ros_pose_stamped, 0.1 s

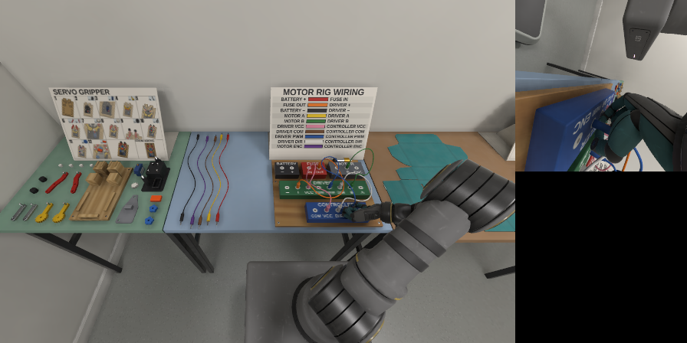R 367 -153 50, 76 28 -58, -38 93 -5, 0, tips 11 28 90, 16 43 89, 6 38 51. Base. Head 0 52. Camera 14 160 703, 62 0 -79, 0 -100 0
pose: {position: {x: 0.3675, y: -0.1535, z: 0.0504}, orientation: {x: -0.182, y: 0.871, z: 0.067, w: 0.452}}
gripper: {position: 0.0002}
thumb: {thumb_x: 0.0112, thumb_y: 0.0277, thumb_z: 0.0897}
index: {index_x: 0.0163, index_y: 0.0426, index_z: 0.0895}
middle: {middle_x: 0.0056, middle_y: 0.0384, middle_z: 0.0511}
base: {forward: 0.0000, left: 0.0000, turn_left: 0.000}
head: {pan: -0.001, tilt: 0.907}

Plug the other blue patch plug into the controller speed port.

pose: {position: {x: 0.3658, y: -0.1547, z: 0.0483}, orientation: {x: -0.197, y: 0.868, z: 0.074, w: 0.451}}
gripper: {position: 0.0000}
thumb: {thumb_x: 0.0132, thumb_y: 0.0317, thumb_z: 0.0877}
index: {index_x: 0.0173, index_y: 0.0386, index_z: 0.0874}
middle: {middle_x: 0.0056, middle_y: 0.0380, middle_z: 0.0525}
base: {forward: -0.0001, left: -0.0001, turn_left: 0.000}
